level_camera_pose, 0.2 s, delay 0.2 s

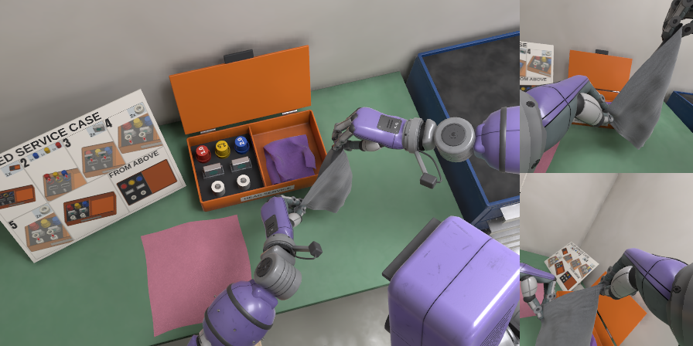R 134 956 496, -55 82 13, -75 -56 34, 0, tips 14 41 125, 24 49 125, 7 48 126, -10 43 56. L 59 1114 427, 50 71 49, 54 18 -82, 0, tips 15 -40 125, 23 -49 125, 3 -47 126, -13 -47 122. Base. Camera 1300, -2 91 41, 100 3 0
R533739374445582513425444534000t500500500i500500500m500500500r500500500 L515778357550571549554518418000t500500500i500500500m500500500r500500500 B500500500

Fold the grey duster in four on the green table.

R534741375455588517429453553000t502517493i497492496m498492495 L506776357542581541548518414000t502481493i498510497m502505498
